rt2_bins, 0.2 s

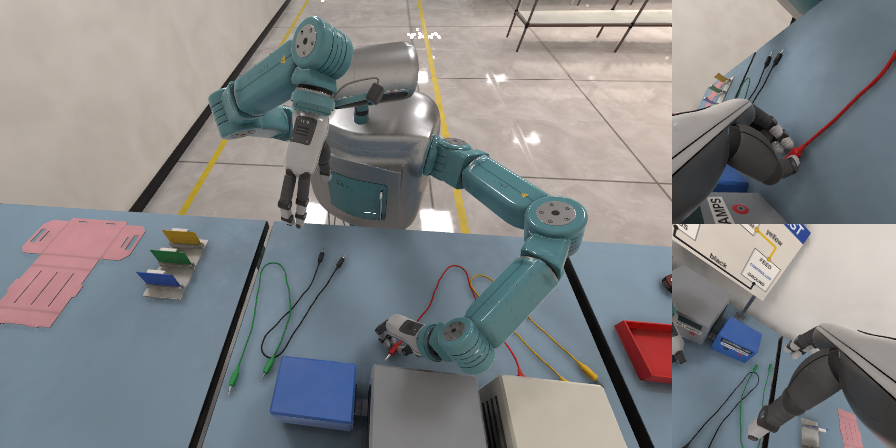R 494 45 1189, 0 0 -100, 100 0 0, 96, tips 15 -12 123, 21 106 124, 4 106 125. L 555 255 840, 13 -4 -99, 33 94 0, 12, tips 16 -36 122, 21 -61 124, 4 -66 124. Base. Camera 810 245 1556, -57 -29 -77, -41 91 -4

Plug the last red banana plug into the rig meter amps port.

0 128 128 128 128 128 128 0 128 128 128 128 128 128 128 128 128 128 128 128 128 128 128 182 127 137 131 128 122 130 128 126 129 128 128 128
